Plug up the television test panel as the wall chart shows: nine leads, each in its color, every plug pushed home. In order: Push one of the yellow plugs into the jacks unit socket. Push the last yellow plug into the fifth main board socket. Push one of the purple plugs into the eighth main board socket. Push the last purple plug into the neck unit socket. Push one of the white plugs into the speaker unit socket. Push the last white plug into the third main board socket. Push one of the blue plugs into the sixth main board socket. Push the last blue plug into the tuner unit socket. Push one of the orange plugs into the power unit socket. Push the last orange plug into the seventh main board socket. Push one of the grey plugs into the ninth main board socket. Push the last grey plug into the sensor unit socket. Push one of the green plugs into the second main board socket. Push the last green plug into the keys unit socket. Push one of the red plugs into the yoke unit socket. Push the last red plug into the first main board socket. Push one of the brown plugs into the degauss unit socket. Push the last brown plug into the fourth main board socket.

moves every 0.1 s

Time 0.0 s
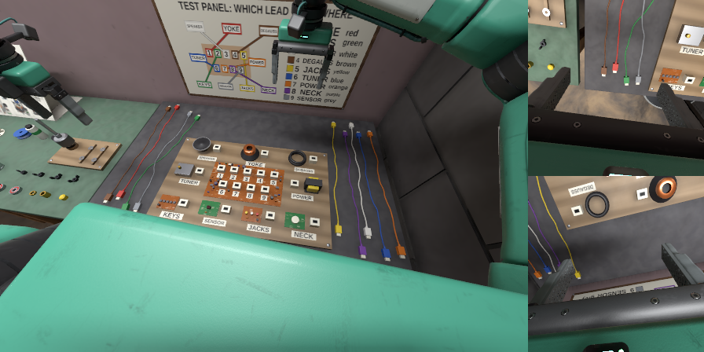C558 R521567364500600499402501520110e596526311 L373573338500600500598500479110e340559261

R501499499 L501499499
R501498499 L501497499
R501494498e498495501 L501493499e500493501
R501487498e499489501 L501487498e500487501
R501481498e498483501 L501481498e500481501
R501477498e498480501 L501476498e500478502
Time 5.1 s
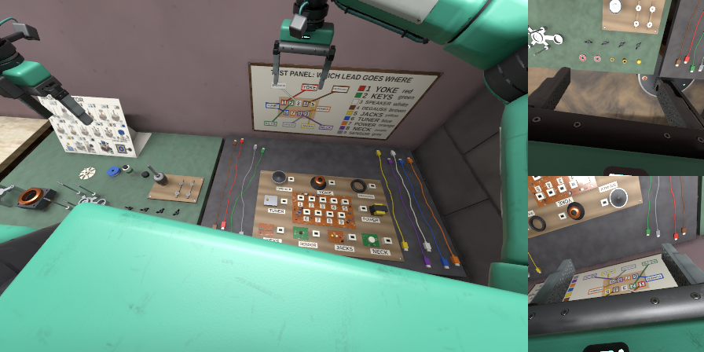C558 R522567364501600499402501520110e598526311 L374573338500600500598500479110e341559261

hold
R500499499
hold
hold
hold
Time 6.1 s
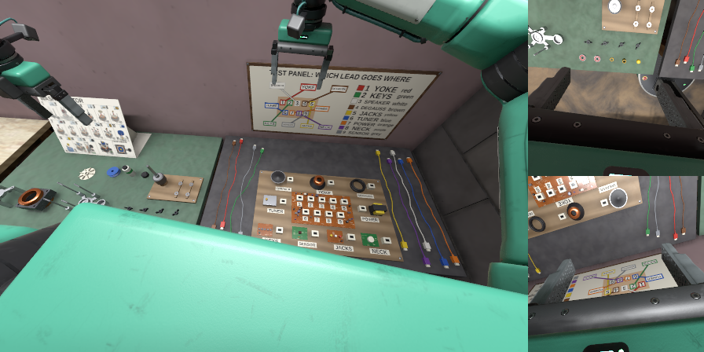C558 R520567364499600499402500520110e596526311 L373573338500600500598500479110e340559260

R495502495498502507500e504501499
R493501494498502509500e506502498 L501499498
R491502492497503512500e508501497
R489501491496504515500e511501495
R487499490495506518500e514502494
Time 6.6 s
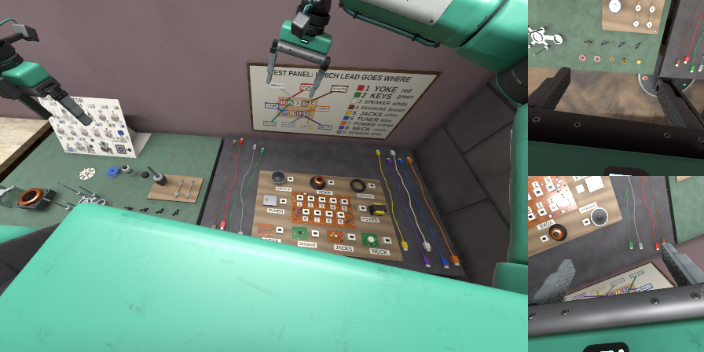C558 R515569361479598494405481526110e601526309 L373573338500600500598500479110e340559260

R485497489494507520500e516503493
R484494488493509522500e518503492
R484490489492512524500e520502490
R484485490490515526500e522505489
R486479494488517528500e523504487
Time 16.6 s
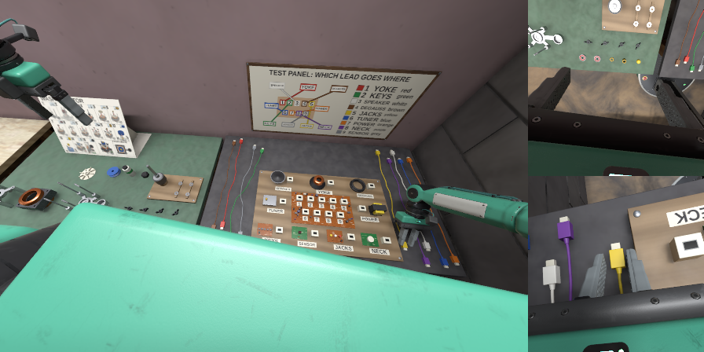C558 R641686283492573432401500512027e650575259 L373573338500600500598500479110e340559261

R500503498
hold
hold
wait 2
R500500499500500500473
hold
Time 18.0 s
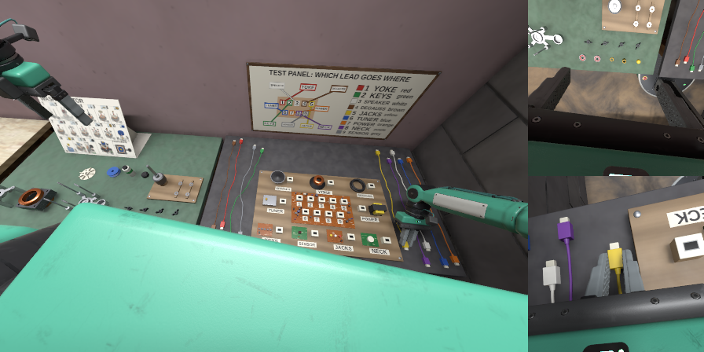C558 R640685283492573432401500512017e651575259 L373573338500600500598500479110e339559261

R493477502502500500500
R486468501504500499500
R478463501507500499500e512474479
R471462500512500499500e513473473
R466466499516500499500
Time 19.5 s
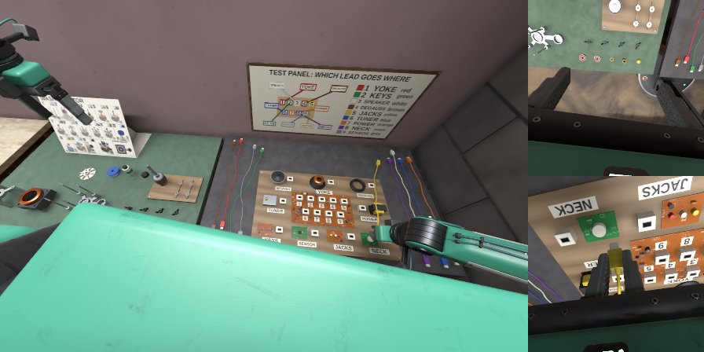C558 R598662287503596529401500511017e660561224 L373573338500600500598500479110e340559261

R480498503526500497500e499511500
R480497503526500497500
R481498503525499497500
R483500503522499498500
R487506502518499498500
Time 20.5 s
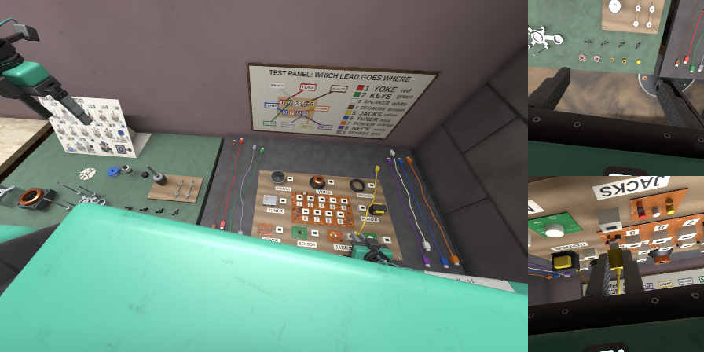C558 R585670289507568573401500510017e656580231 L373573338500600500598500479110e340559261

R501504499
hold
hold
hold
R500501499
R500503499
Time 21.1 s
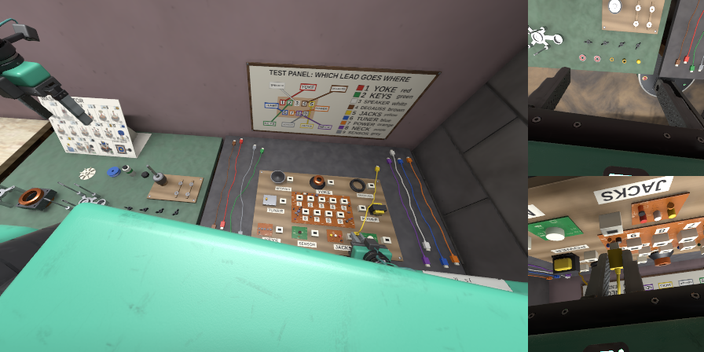C558 R585671289507569572401500510017e656580232 L373573338500600500598500479110e340559261

R500504499
R501505500
R501505499
R500505499
R500505499
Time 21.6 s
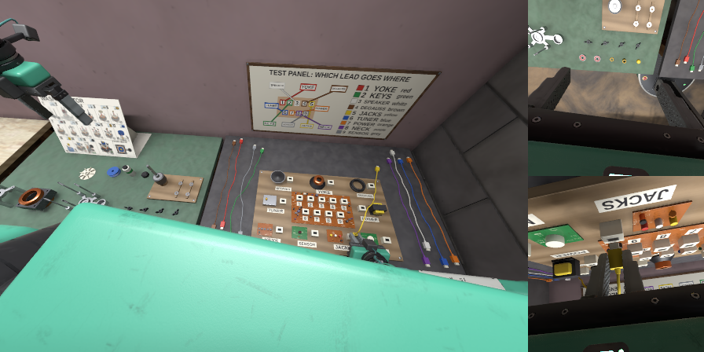C558 R585674289507569572401500510017e656582233 L373573338500600500598500479110e340559261

R500506499
R500506499
R500505499
R501507499
R500509499
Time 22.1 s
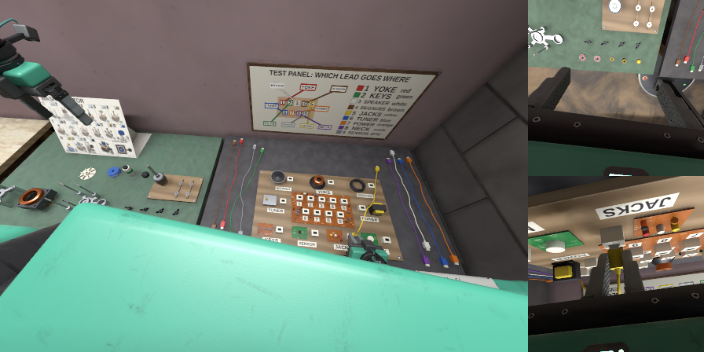C558 R586676290508568573401500510017e655583234 L373573339500600500598500479110e340559262

R500509499
R500509499
R500510499
R500510499
R500500499500500500500
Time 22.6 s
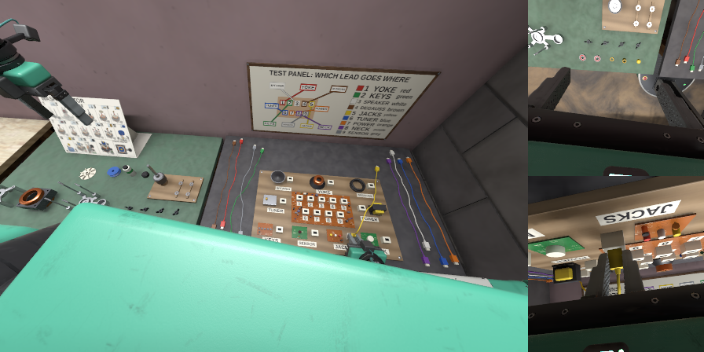C558 R586678290508567574401500511017e655585235 L373574339500600501598500479110e340559262

R500500499498500500500
hold
hold
hold
hold
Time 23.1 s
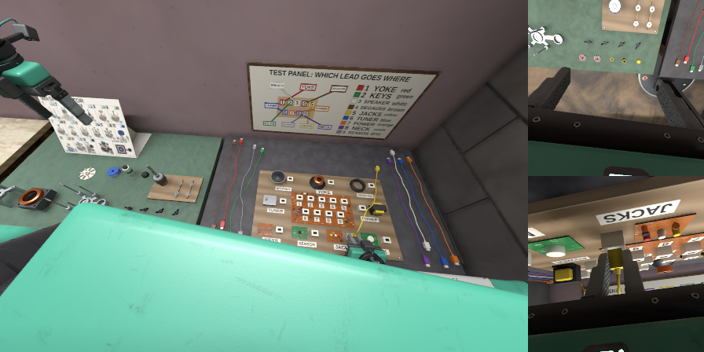C558 R586677290508568573401500511017e655585234 L373573338500600500598500479110e340559261

R500499499499499501500
hold
R500498499
hold
hold
R500499499
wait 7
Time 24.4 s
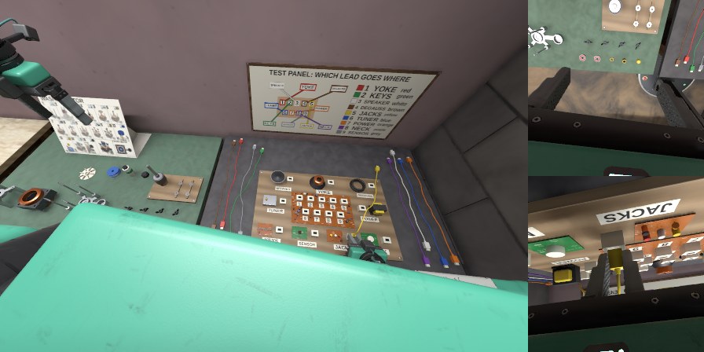C558 R585677289507569572400500510017e655584234 L373573338500600500598500479110e340559261

R500499499500500500513
hold
hold
hold
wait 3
R500497497
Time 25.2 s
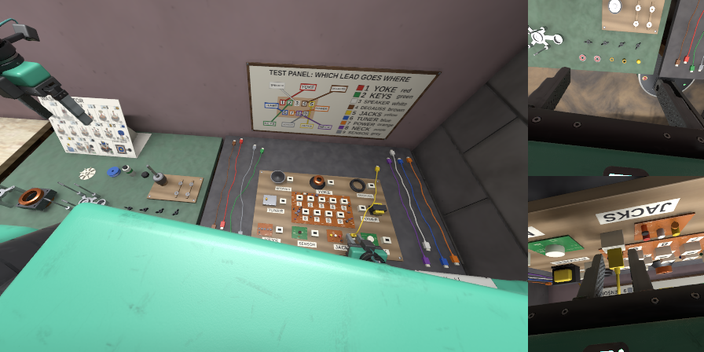C558 R585677289507569572400500510030e655584234 L373573338500600500598500479110e340559261

R500492494501500500500
R499485490
R498478487
R499470485
R499462486
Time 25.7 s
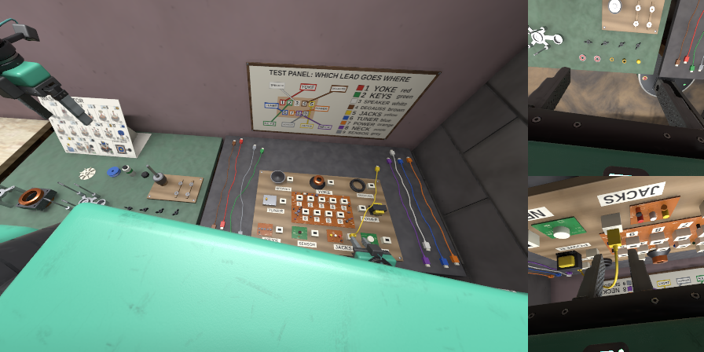C558 R585666284507569572400500510030e657579228 L373573338500600500598500479110e340559261

R499455489e507474479
R500459493
R500476496
hold
hold
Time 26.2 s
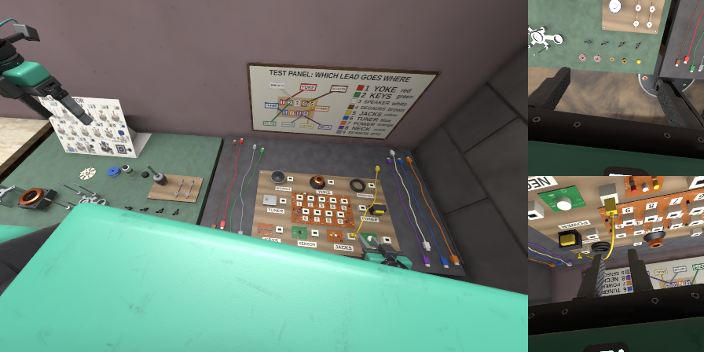C558 R585653282507569572400500510030e659570220 L373573339500600500598500479110e340559262

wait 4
R501500499
hold
hold
R501499500
R503497505
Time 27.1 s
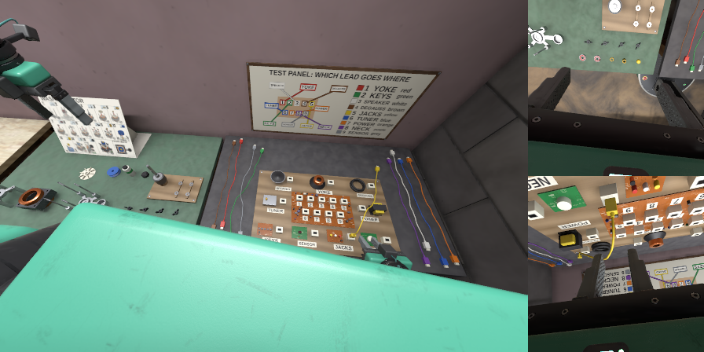C558 R585653282507568573400500510030e659570220 L373573339500600500598500479110e340559261

R506495512
R511492523
R517489533
R523488543499498497500
R526490549498495495500
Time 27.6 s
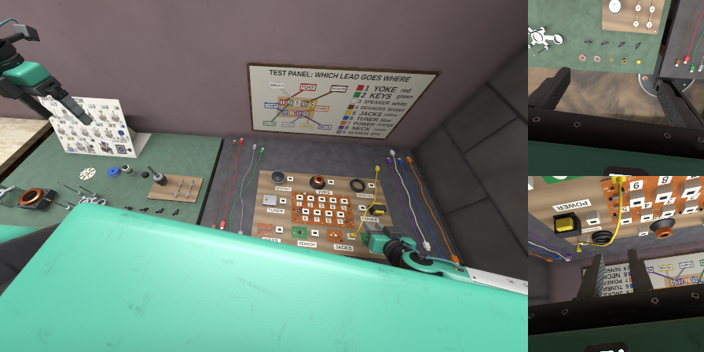C558 R592649296507569572400501509030e660565219 L373573339500600500598500479110e340559261

R531495552497492491500e501490514
R534500552497489487500
R534504550496486484500
R533507546495484481500
R530507541494482479500
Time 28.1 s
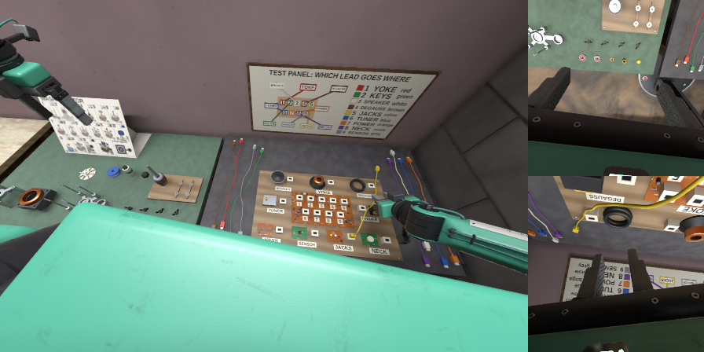C558 R608650323509571569404525486030e660563228 L373573338500600500598500479110e340559261

R527507535493481478500e498493529
R523505530493481478500
R520504527494481477500
R519505525494480477500
R520504524493480477500
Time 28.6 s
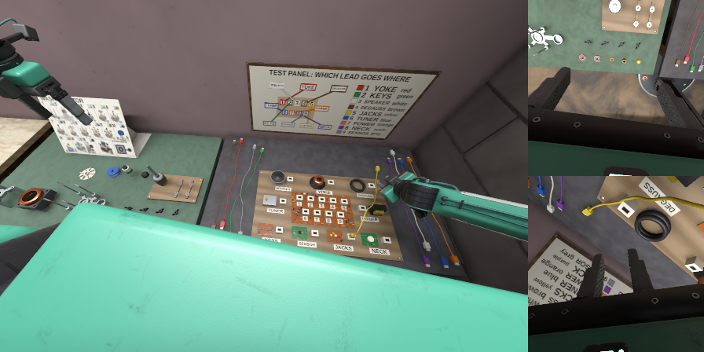C558 R620654340515574565432556452030e658559242 L373573338500600500598500479110e340559261

R520504524493480476500e494497525
R519504524493480476500e494499523
R517506522493480477500e494503520
R515507520494480477500e493503521
R513510515494480477500e493508518
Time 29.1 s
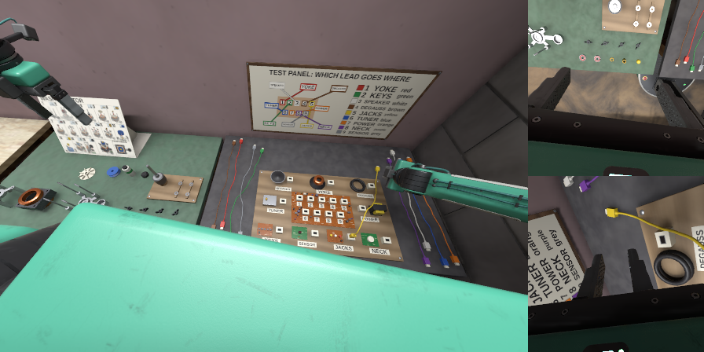C558 R630657352523574563482567428030e655559253 L373573338500600500598500479110e340559261

R512511513493480477500e493505518
R510512511493480477500e493508516
R509511511494480476500e492509517
R509513510494481477500e493512513
R509512510494480477500e493513512
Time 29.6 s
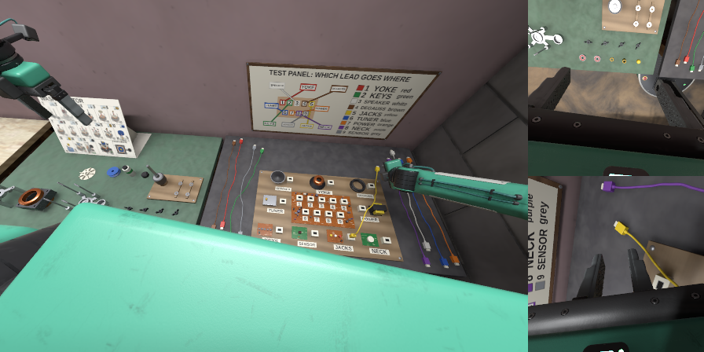C558 R635664359530571564536554424030e652563261 L373573338500600500598500479110e340559261

R509512509493480477500e492508515
R508510510493480477500e492509514
R507510510494480477500e493512510
R507511509494481477500e494514506
R507509508494483480500e494511507
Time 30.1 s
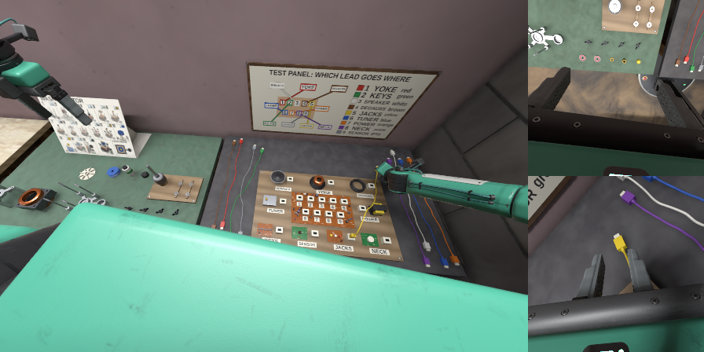C558 R639670365534565568578520441030e649569266 L373573338500600500598500479110e340559261

R506508506495485483500e494505509
R504505504497489487500e495504508
R502503503498493492500e497506503
R501501501499497496500
hold
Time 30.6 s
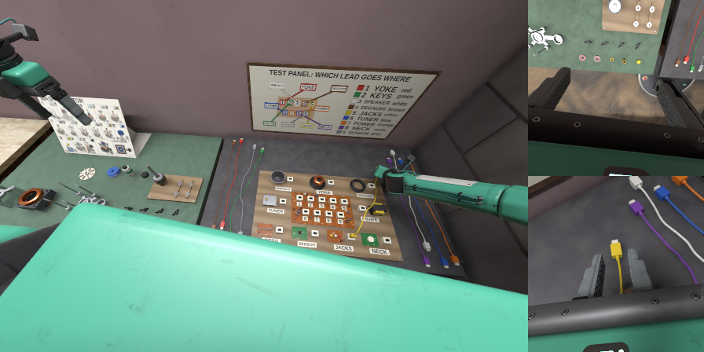C558 R641673367535562570590500455030e647572268 L373573338500600500598500479110e340559261

R500499499
hold
R501500499
R502503502499499501500
R503507507
R506513513498498502500
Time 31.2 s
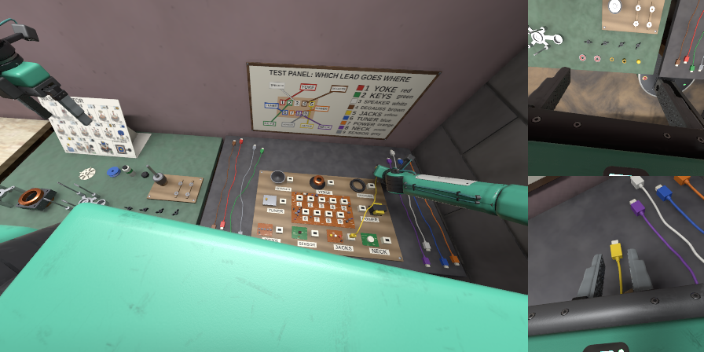C558 R642675369534562570590500456030e646572270 L373573338500600500598500479110e340559261

R507518517497498502500
R508519516497498502500
R505516512498498501500
R504512506499499501500
R502509502
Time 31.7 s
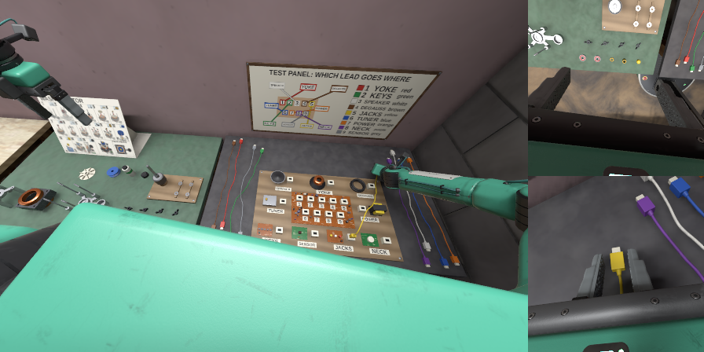C558 R645684376530566569591501459030e640579276 L373573338500600500598500479110e340559260

R501506500
R501505500
R500504499
R500502499
hold
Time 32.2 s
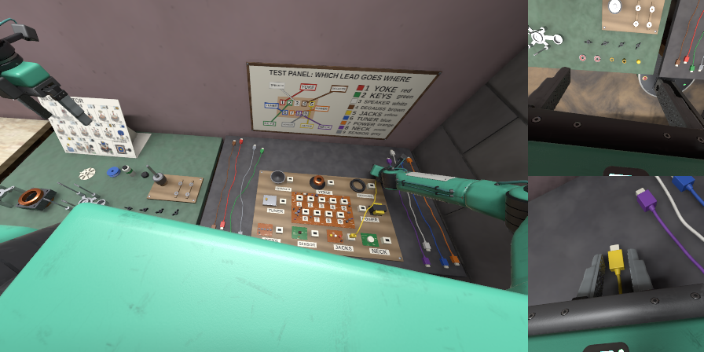C558 R645686377530566569591501459030e639580277 L373573338500600500598500479110e340559261

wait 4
R501499499
hold
hold
hold
R500499499500500500470
hold
hold
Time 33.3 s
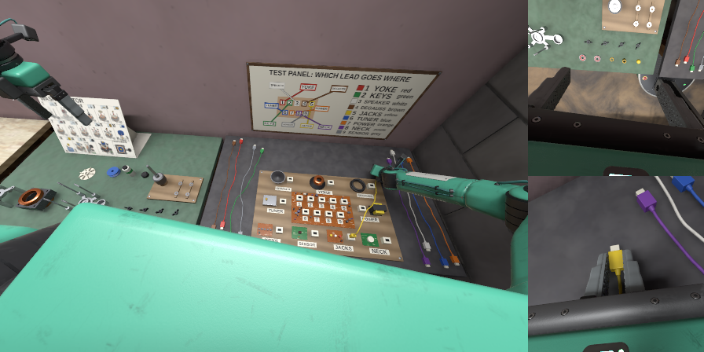C558 R645686377530566569591501459017e639580277 L373573338500600500598500479110e340559261

hold
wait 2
R500496499
R499492498
R498484495499500500500
R494477492
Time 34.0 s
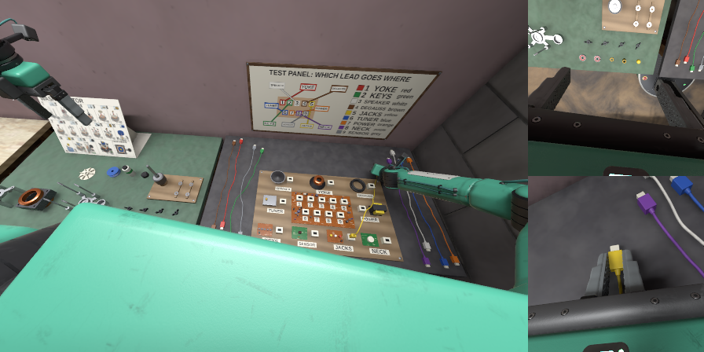C558 R644683376530567568591501459017e640577276 L373573338500600500598500479110e340559260

R490467489498500501500e514475489
R484461486495499501500e516473485
R478457482491498502500e515468486
R472458479488498504500e513467486
R469467475484497505500e508472492
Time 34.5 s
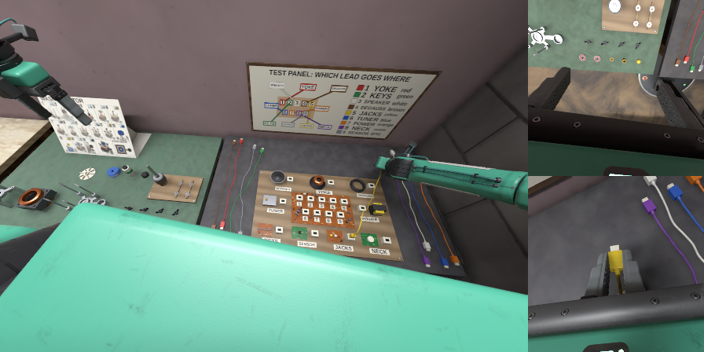C558 R635664368527575561592499461017e648562269 L373573338500600500598500479110e339559261

R466477473480496506500e504478496
R464488471477496506500e498483506
R462496470475496507500e495493510
R462501470475496507500e493498513
R464501471475495507500e490496518
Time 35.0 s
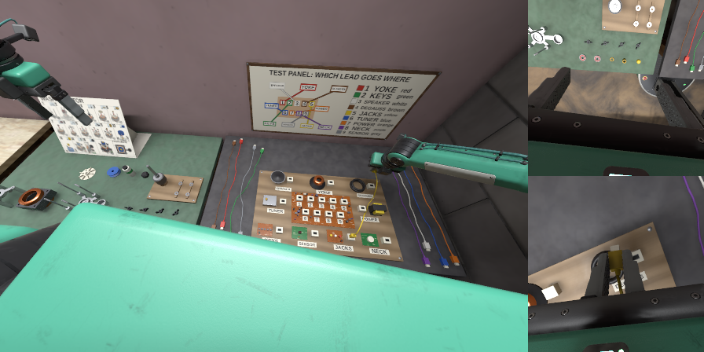C558 R617658354515595528595495469017e648555270 L373573338500600500598500479110e340559261

R467501472475495507500
R471500474475496507500
R474500476475496507500
R476500477475495507500
R477499478475495507500
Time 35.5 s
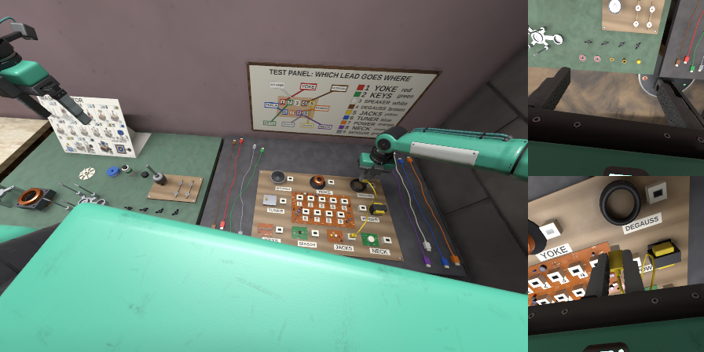C558 R602658341503599485598494480017e642555280 L373573338500600500598500479110e340559261

R477498478475496506500
R478498479476496506500e478511525
R480499480477496506500e478512523
R484503483481497505500e479515521
R488510486485498504500
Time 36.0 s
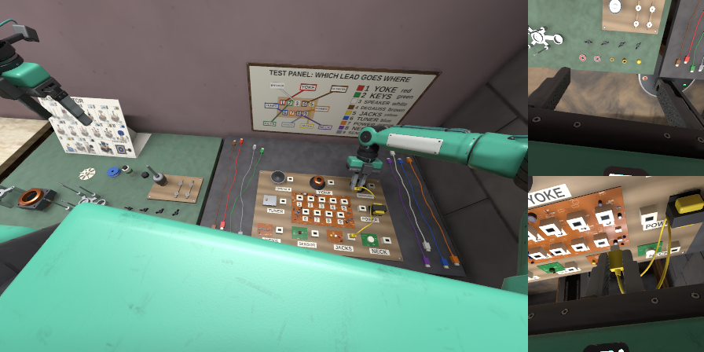C558 R591658331495584446599498489017e632561291 L373574338500600500598500479110e340559260

R493516491491499503500
R497522495495499501500
R499523497
R500520499
R501514499
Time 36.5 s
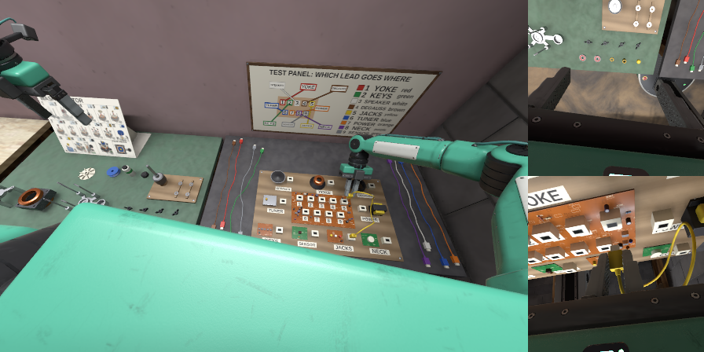C558 R589668328494578438599499490017e627570294 L373573338500600500598500479110e340559260

R501510499
hold
hold
hold
R500501498
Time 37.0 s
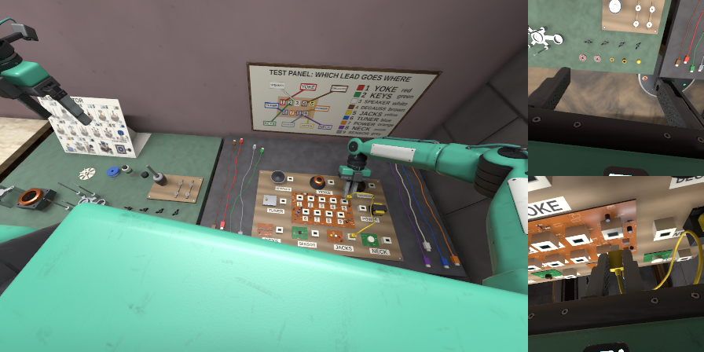C558 R589671329495579439600499490017e626572294 L373573338500600500598500479110e340559260

R500503498e496500503
R500505498
R501505498
R501505497
R501505498
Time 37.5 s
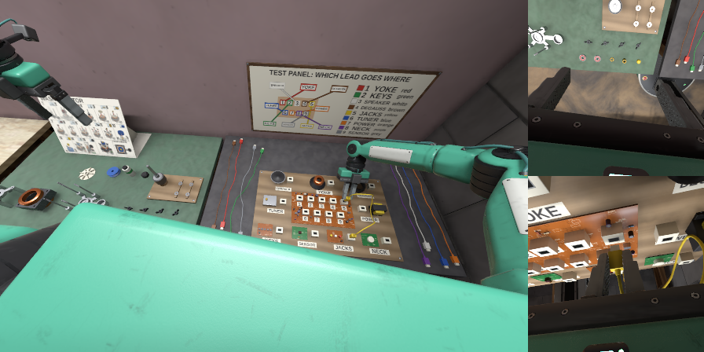C558 R589674328494579439600499490017e625573295 L373574338500600500598500479110e340559260

R500505499
R500505499
R501505499
R501505499
R501506499
